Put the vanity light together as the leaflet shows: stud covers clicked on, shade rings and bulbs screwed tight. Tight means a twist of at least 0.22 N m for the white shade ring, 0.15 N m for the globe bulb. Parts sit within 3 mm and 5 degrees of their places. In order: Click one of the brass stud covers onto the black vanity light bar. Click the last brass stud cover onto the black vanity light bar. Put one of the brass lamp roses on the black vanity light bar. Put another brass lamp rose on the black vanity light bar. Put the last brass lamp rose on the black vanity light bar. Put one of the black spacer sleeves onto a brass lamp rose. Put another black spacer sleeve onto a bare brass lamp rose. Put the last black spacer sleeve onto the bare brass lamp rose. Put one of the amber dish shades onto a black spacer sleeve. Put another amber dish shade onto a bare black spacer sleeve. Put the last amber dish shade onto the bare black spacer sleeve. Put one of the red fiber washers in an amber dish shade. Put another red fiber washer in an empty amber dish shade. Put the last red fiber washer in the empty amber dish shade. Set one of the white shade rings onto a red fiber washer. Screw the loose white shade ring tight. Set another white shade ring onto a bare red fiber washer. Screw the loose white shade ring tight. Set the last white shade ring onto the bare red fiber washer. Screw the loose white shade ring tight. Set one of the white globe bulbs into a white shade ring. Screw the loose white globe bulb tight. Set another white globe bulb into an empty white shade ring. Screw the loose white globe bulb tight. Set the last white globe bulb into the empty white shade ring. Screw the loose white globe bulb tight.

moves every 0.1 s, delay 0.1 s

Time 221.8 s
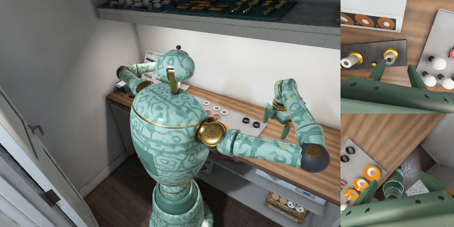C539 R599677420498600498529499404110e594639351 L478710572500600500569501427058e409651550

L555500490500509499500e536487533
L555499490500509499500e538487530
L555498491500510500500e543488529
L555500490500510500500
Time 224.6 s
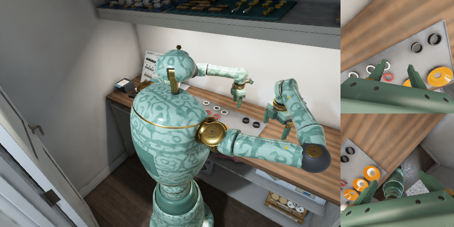C539 R600676419498600498528499404110e595638349 L587710515500600500511500401058e517648529

B502458494
B502454493
B501455493
B501459494
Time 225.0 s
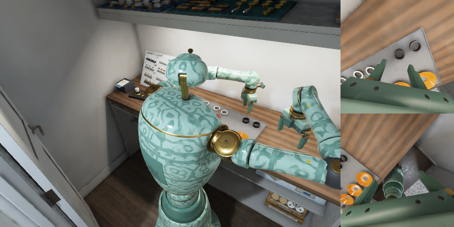C539 R612677403498600498527499404110e605638334 L601710499500600500509500400058e530648516

B501468495
B501479496
hold
hold
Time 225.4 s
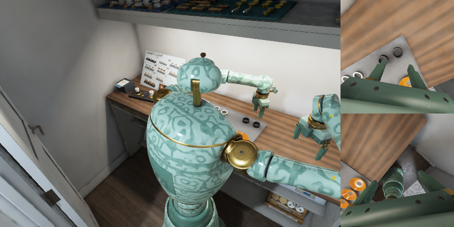C539 R621677390498600499525499403110e613638322 L611710487500600500507500400058e540648504

hold
hold
hold
hold
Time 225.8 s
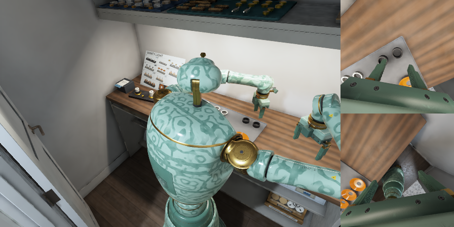C539 R621677391498600499525499403110e613638321 L611710487500600500507500400058e540648504

hold
L501505501
L502512502
L503523502500501500500
